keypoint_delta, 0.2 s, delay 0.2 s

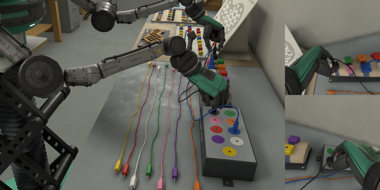R 214 421 696, 17 96 20, 89 -7 -44, 10, tips 16 29 124, 15 65 125, 6 44 72, -10 41 65, -22 39 59. L 288 380 1049, 7 95 -29, -98 2 -18, 10, tips 16 -30 124, 15 -65 125, 7 -45 66, -10 -41 60, -22 -41 54. Base. Camera 508, 1 49 87, 100 -1 0

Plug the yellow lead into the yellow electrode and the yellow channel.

R501473501501501492493502496t500500500i500499500m500500502r500499501l501500500 L501472500503502507494502505t500500500i500501500m499501507r500502504l500501504 B500500500
